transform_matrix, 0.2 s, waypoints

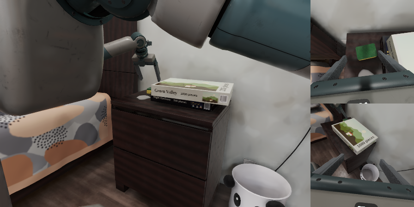R 573 -405 895, 54 51 -67, 72 -69 6, 128. L 822 227 694, 52 5 -85, 12 -99 2, 112. Camera -134 -397 874, 82 50 -29, 52 -85 2
right matrix: 0.434 0.724 0.537 0.573 0.517 -0.688 0.509 -0.405 0.738 0.057 -0.673 0.895; gripper: 0.128
left matrix: 0.844 0.119 0.522 0.822 0.110 -0.993 0.047 0.227 0.524 0.018 -0.851 0.694; gripper: 0.112

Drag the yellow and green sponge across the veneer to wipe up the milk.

right matrix: 0.432 0.724 0.538 0.573 0.517 -0.687 0.510 -0.405 0.739 0.058 -0.671 0.895
left matrix: 0.863 0.145 0.483 0.852 0.128 -0.989 0.070 0.215 0.488 0.001 -0.873 0.674
